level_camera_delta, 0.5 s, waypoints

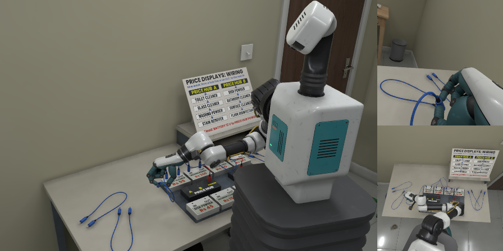R -99 752 1088, -28 92 -27, -96 -28 3, 2, tips 17 34 106, 18 57 108, 7 45 62, -10 43 56, -22 42 51. Base. Camera 899, 1 42 91, 100 -2 0

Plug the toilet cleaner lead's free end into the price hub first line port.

R507492537469560503498t501505498i501495497m500500500r500500500l501499501 B500500500
